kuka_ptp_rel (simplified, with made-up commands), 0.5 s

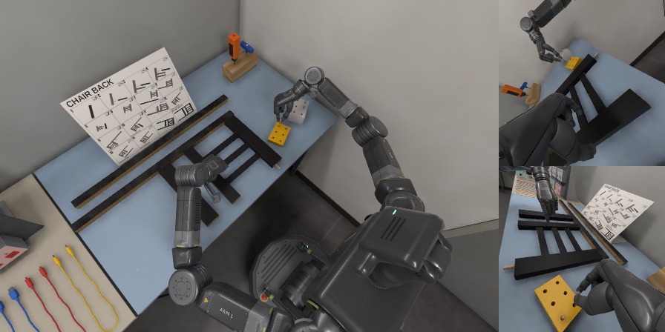R joints 77 49 -50 58 103 -84 -36, 586 -344 81, -22 23 -95, 70 71 2, 0, tips 15 37 125, 16 55 126, 6 44 64, -10 41 57, -21 41 52. L joints 79 23 -60 76 88 -73 -50, 586 36 63, 18 0 -98, 1 100 0, 40, tips 15 -9 124, 15 -85 125, 6 -44 75, -10 -40 67, -21 -39 60. Torso joints 200. Base. Camera 278 245 930, 26 -35 -90, -71 -70 7

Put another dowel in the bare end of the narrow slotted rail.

R: PTP_REL {A1 -6.26, A2 6.33, A3 -1.07, A4 31.42, A5 -7.71, A6 17.41, A7 8.41}
R: SET_ring({ring_x -0.9, ring_y 0.7, ring_z -0.4})
R: SET_little({little_x -0.4, little_y 1.1, little_z -0.8})
L: PTP_REL {A1 -0.08, A2 -0.19, A3 -0.05, A4 -0.50, A5 0.02, A6 0.07, A7 -0.34}
L: GRIP(40.0)
SET_torso({t1 0.8})
